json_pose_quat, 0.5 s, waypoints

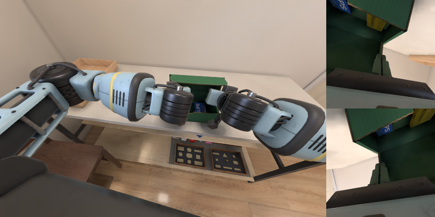R 601 -123 136, 87 -1 -49, 6 99 9, 2. L 578 66 140, 86 18 -48, -25 96 -8, 2. Base. Camera 221 17 427, 65 15 -74, 22 -98 0
{"right": {"position": [0.601, -0.123, 0.136], "rotation": [0.506, 0.046, 0.861, 0.023], "gripper": 0.002}, "left": {"position": [0.578, 0.066, 0.140], "rotation": [0.507, -0.128, 0.852, 0.032], "gripper": 0.002}, "base": [0.000, 0.000, 0.000]}

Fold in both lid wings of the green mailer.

{"right": {"position": [0.597, -0.125, 0.131], "rotation": [0.527, 0.030, 0.849, 0.024], "gripper": 0.000}, "left": {"position": [0.570, 0.067, 0.132], "rotation": [0.530, -0.110, 0.840, 0.032], "gripper": 0.022}}
